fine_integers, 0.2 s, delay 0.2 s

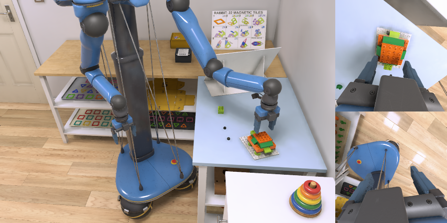R 180 -212 774, 0 0 -100, 0 -100 0, 94. L 638 291 888, 0 1 -100, -32 -95 -1, 64. Base. Camera 1236 -593 1756, -68 42 -60, 56 83 -5
18013,-21215,77372,-31416,0,-2,9400,63752,29055,88839,-30933,5147,40,6450,0,0,0

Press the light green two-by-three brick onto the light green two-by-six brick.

17997,-21213,77436,-31416,0,5,9400,61494,29362,88384,-30863,5552,37,5050,12,-12,1
